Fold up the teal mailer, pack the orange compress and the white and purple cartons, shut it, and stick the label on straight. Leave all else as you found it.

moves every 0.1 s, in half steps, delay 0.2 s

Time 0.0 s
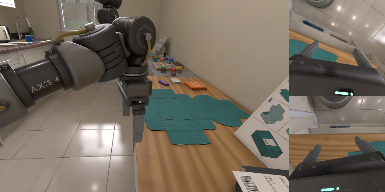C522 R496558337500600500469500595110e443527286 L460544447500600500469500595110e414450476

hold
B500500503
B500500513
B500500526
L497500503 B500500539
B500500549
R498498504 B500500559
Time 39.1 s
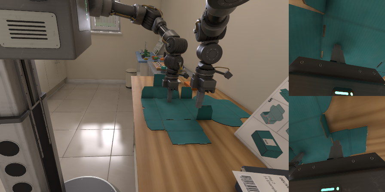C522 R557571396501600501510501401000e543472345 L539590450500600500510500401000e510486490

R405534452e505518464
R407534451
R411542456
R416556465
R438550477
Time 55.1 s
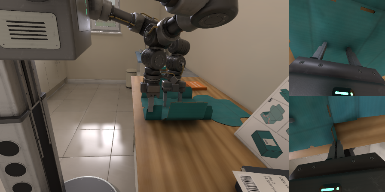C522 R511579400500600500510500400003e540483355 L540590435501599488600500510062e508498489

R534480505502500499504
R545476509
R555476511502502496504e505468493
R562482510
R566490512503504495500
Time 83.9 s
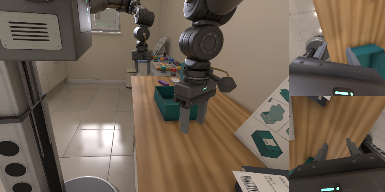C522 R536560339506600498418504443060e540460289 L499560481505600504597496477060e475465529

R501502502
hold
L501502502
hold
R496498498
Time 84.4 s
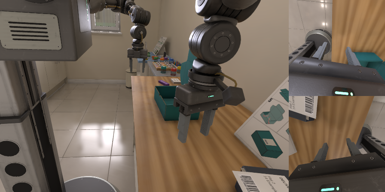C522 R534559331500600500410500456060e535461277 L493559483500600500600500494060e468465533

R496498498 L499498498
hold
hold
hold
hold
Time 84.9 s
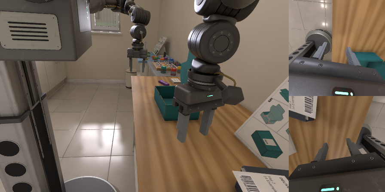C522 R534559330500600500411500455060e535461277 L492559483500600500600500494060e468465533

B499500502
B493500510
B483500523
R496498501 L494498502 B474499537
L489498502 B465498550
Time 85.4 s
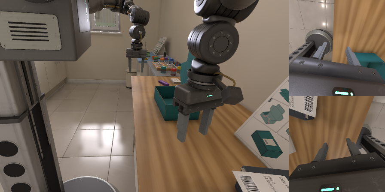C522 R533559332500600500411500454060e535461278 L489559484500600500600500496060e466465533

B458498559
R497498503 L496500501 B452497566
L499498498 B448497572
B446496575
B446496575
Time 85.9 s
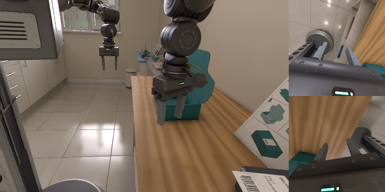C522 R520559351500600500423500436060e534461296 L445559490500600500599500517060e417465533

B448496572
B451497566
B457497559
B464498549
B472499539
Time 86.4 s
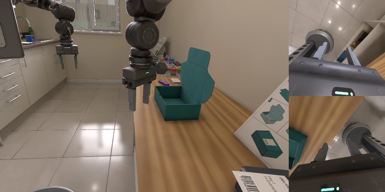C522 R498558369500600500443500418060e526461321 L388559483500600500591500542060e348465517

R504502499 B481499525
L506502500 B491499513
L507502502 B501499507
B512500511
R504504502 B522500522
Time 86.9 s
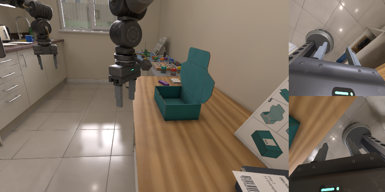C522 R488558374500600500452500412060e520461331 L367559476501600500586500552060e320465503

R501502504 B532500533
R500500506 B542501543
R501500507 B550502552
L500502503 B556503557
B561503560
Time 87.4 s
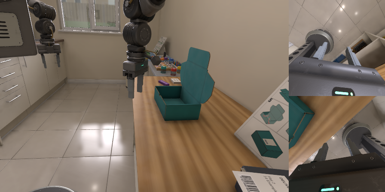C522 R496558398500600500461500408060e530461353 L365558487500600500580500560060e316465509

B565504564
B568504567
R497500503 B569505567
L497502503 B568505565
L497500500 B565504562
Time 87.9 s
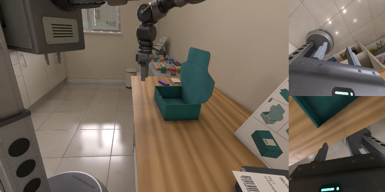C522 R503559454500600500483500401060e546461416 L356559510500600500564500577060e303465519

B560504556
B555503552
B548503545
R500498497 B539502535
B530502527
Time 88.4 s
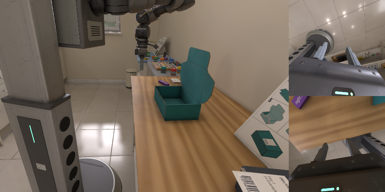C522 R497559511500600500507500400060e546461492 L340559531500600500544500590060e284465528

L502498496 B520501517
R502498490 B510501508
R502498493 B502501500
L502496496 B499501495
B499501489
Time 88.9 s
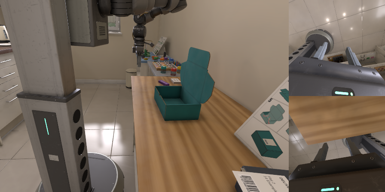C522 R493559525500600500513500401060e544461508 L336559537500600500539500592060e281465530

B500501483
B501501477
R503502500 B500501472
L503500500 B500501466
B500501461
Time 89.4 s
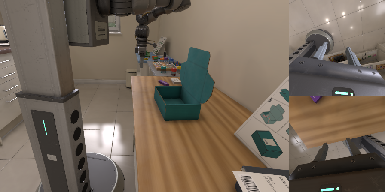C522 R498559520500600500507500400060e548461502 L342559541500600500544500590060e285465536

B500501456
R500500500 B500501450
B500501446
B500501442
L502498499 B500501438
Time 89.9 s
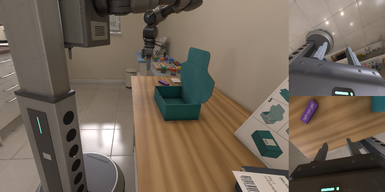C522 R511559504500600500490500400060e556461479 L360559550500600500558500581060e302465554

B501501435
B501501431
R500500500 B501501426
R502500499 B500501423
L502500499 B500501421
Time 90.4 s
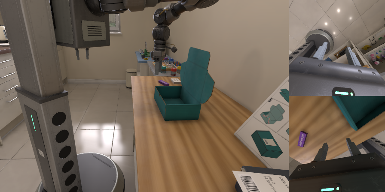C522 R524559477500600500467500406060e562461443 L389559558500600500576500565060e333465575

B501501420
B501501418
B501501416
B501501415
B501501413
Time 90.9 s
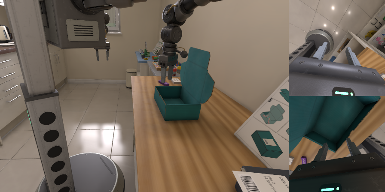C522 R531559440500600500440500420060e557461397 L427559558500600500592500539060e378465591

B501501414
B501501414
B501502414
B501502414
B501502415
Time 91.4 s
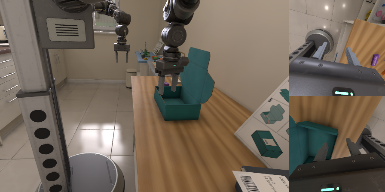C522 R526559400500600500418500443060e537461351 L465559546500600500600500508060e429465593

B501502416
B501502418
B501502423
B501502425
B502502427
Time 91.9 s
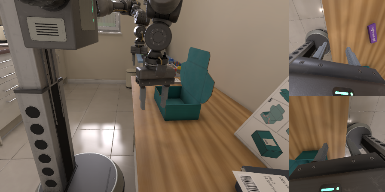C522 R509559365500600500404500472060e504461315 L496559523500600500597500476060e477465578

B502502429
B501502432
B501502435
L497498500 B501502442
B501502445
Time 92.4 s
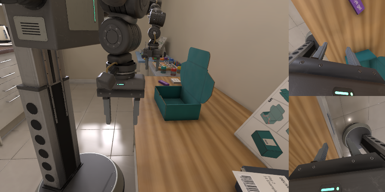C522 R485559339500600500400500500060e461461291 L517559494500600500586500450060e518465549

L500500503 B500502451
B500502455
R501500502 B500502460
B501502465
B501502470
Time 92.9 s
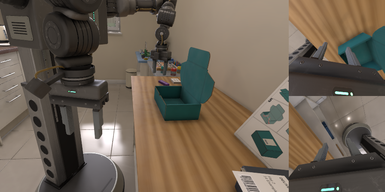C522 R466559327500600500402500519060e434461284 L526559473500600500576500435060e537465527

B500502474
B500502481
L498500501 B500502487
R501498502 L498500504 B500502493
hold
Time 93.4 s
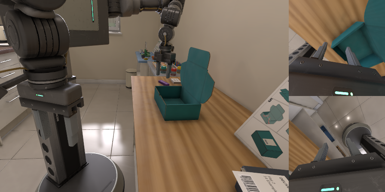C522 R457559322500600500404500527060e421461282 L529559463500600500570500428060e544465516

R501500502
hold
hold
L508502546500494500503 B500500500
L518504593500490500505
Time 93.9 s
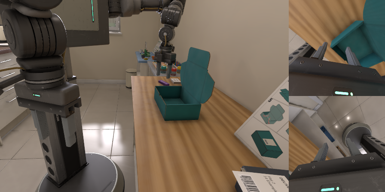C522 R456559322500600500404500527060e421461282 L529559463500600500569500428060e545465516

L520508618500488500500
L523508618500488500500
L532508610500486500500
L546510598502484499511
L567514582502472499500
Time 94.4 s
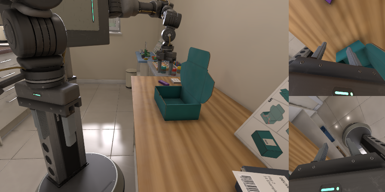C522 R456559322500600500404500528060e421461282 L534560488499600499576500435065e531470541

L586520568502460499509
L601522552502454499500
L609522537502454499508e529492472
L610522529502454499500e540488460
L610522529502456499508
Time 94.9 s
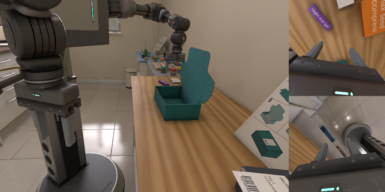C522 R456559322500600500404500528060e421461282 L555565507499600500593500462092e520473552

L610522529502456499500
L612522527500456497509
L613524529500454497500
L602520525502460499500
L566512512502474499500
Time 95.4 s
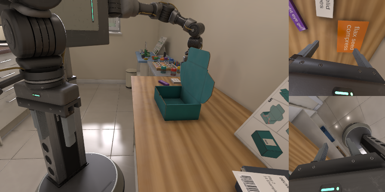C522 R456559322500600500404500527060e421461282 L586572517499600499600501507110e535474535

L526504499
L505500496
hold
L500502497499500498500
L502512499487500501500
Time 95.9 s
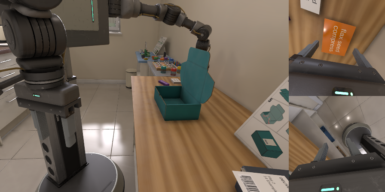C522 R456559322500600500404500527060e421461282 L595573519500600500598500518110e540477527

L503520500473502502500
L503524503466502501500
L503524503466502501500
L501524504466502501500
L501522502469502501500
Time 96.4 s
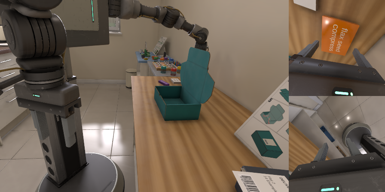C522 R456559322500600500404500527060e421461282 L595578519499598481598504517110e539480529

L500526500480500501500
L499526498
L494516500499500498500
L492506499
L492504499502498496500
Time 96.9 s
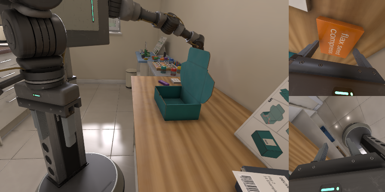C522 R456559322500600500404500528060e421461282 L595584519498593463599508515110e539490526

L493504498502496493500
L495506497502496490500
L496508498502498490500
L497514497509498495500
L500514500517498501500
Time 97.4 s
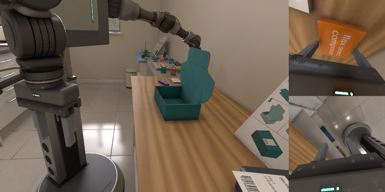C522 R456559322500600500404500527060e421461282 L593586519505593465599501517110e534488535

L502512499527500503500
L502512499536500505500
L499510498539500506500
L500508500536500505500
L501506502522500504500
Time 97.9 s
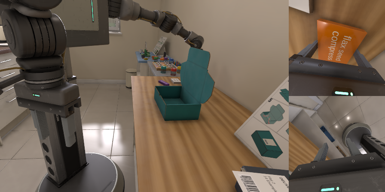C522 R456559322500600500404500527060e421461282 L593589519503599486598500518110e537487531

L500502500510500502500
L500502500
hold
L500502500500500500496
hold
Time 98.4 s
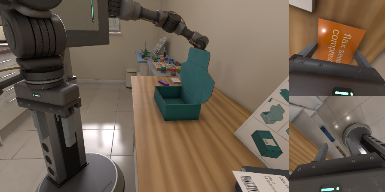C522 R456559322500600500404500527060e421461282 L593590519500600500598500518110e540487524

hold
hold
L500496500498500501496
L500466500e498470510
L500430500
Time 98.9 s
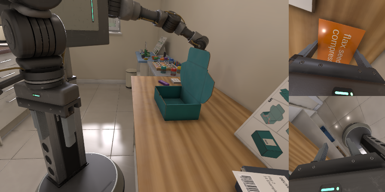C522 R456559322500600500404500527060e421461282 L593589519500600500598500518108e541487523

L492412499500500500506
L476414494
L444436488
L412458481
L392478477500502500500
